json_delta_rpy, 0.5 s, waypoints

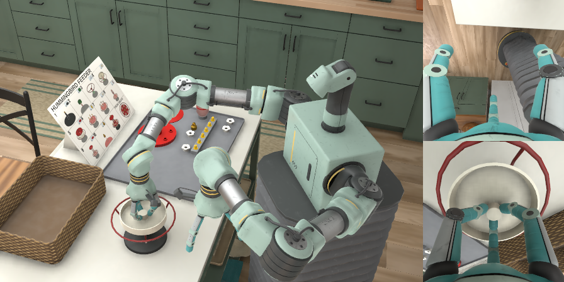R 577 -157 124, 1 3 -100, 98 -22 0, 24, tips 0 -19 146, 17 10 145, -17 10 146. L 429 143 324, 0 0 -100, 0 -100 0, 142, tips 0 82 147, 71 -41 147, -71 -41 147. Base. Camera 690 1013 1362, -22 -75 -63, -96 27 1

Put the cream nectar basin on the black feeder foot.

{"right": {"position": {"x": 0.1, "y": -0.2, "z": -5.0}, "rotation": {"roll": 0.2, "pitch": -0.1, "yaw": -11.5}, "grip": 0.06, "thumb": {"thumb_x": 0.0, "thumb_y": 13.6, "thumb_z": -5.9}, "index": {"index_x": -17.7, "index_y": -9.4, "index_z": -9.9}, "middle": {"middle_x": 16.9, "middle_y": -9.8, "middle_z": -8.9}}, "left": {"position": {"x": 0.0, "y": 0.1, "z": 0.0}, "rotation": {"roll": 0.0, "pitch": -0.1, "yaw": 0.0}}, "base": {"forward": -0.1, "left": -0.1, "turn_left": 0.0}}
